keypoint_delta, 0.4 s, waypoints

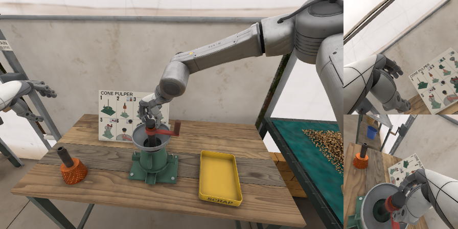R -82 384 479, 0 100 0, -73 0 68, 53, tips 13 17 134, 26 87 135, 7 87 135, -11 84 131. L -418 276 430, 6 83 55, -9 56 -83, 69, tips 12 -8 134, 25 -94 136, 6 -94 135, -11 -95 131. Base. Head -9 36. Camera 1538, 0 58 81, 100 0 0

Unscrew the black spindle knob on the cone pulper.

R499500500477500477524500520t499499500i499499501m499499500r500502500 L500500500t500500500i500500500m500501500r500500500 B500500500
